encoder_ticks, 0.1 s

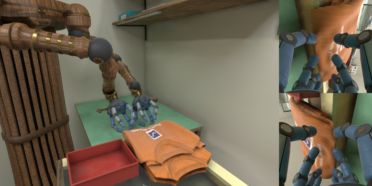R joints -30 83 -129 95 61 -109 34, 464 156 936, 73 -43 -53, 6 82 -57, 58, tips 0 -39 179, 36 0 179, 0 38 180, -34 0 180. L joints 101 68 -131 124 49 -15 -135, 541 273 934, 65 -54 -53, 75 33 57, 54, tips 0 38 180, 38 -1 180, 0 -36 179, -35 0 179. Torso joints 451. Base. Camera 970 -569 1377, -48 83 -28, 87 49 -3
1702,2990,580,3133,2746,811,2432,58,0,-39,179,36,0,179,0,38,180,-34,0,180,3191,2820,554,3464,2605,1874,508,54,0,38,180,38,-1,180,0,-36,179,-35,0,179,451,0,0,2048

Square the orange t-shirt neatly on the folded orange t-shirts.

1702,2990,580,3133,2746,811,2432,76,0,-48,179,47,0,179,0,47,179,-48,0,179,3192,2820,554,3464,2605,1873,508,76,0,48,178,49,1,179,0,-47,179,-48,-1,179,451,0,0,2048
